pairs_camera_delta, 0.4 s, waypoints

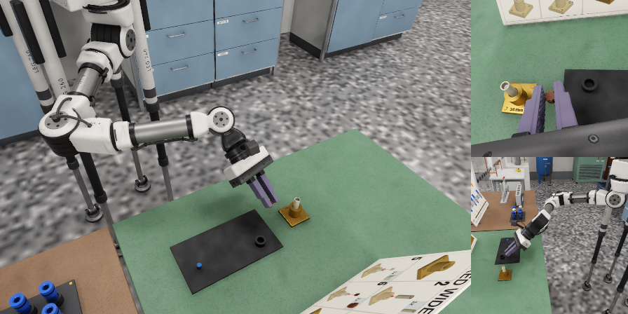R 83 104 794, 53 85 3, -71 46 -53, 13. Camera 1496, 3 -74 -68

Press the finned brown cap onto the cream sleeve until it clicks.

position x=+67 y=-25 z=+7 rotation rx=-0.2 ry=-4.1 rz=-4.1 grip=-13
